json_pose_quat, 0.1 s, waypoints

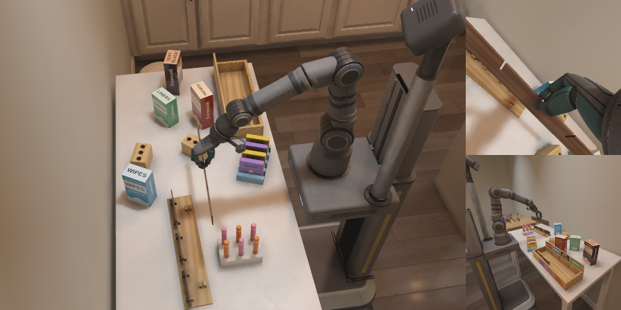R 487 56 226, 2 -1 -100, 100 7 2, 0, tips 13 34 104, 18 44 105, 2 44 105. Base. Camera 542 996 1373, -10 -64 -76, -99 15 1
{"arm": {"position": [0.487, 0.056, 0.226], "rotation": [0.009, 0.682, 0.731, 0.004], "gripper": 0.000, "thumb": [0.013, 0.034, 0.104], "index": [0.018, 0.044, 0.105], "middle": [0.002, 0.044, 0.105]}, "base": [0.000, 0.000, 0.000]}

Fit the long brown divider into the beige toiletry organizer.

{"arm": {"position": [0.469, 0.010, 0.232], "rotation": [0.000, 0.683, 0.730, 0.001], "thumb": [0.019, 0.064, 0.087], "index": [0.016, 0.024, 0.093], "middle": [0.004, 0.033, 0.098]}, "base": [0.000, 0.000, -0.001]}
